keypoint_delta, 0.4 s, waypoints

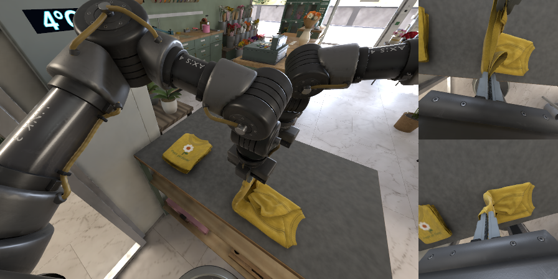R 206 391 355, 0 100 0, 74 0 -67, 4. L 117 392 254, 14 98 16, 74 0 -67, 4. Base. Camera 1398, 0 68 73, 100 0 0

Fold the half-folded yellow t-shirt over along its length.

R478500509496501501504501497 L482500505503500499495500503 B500500470
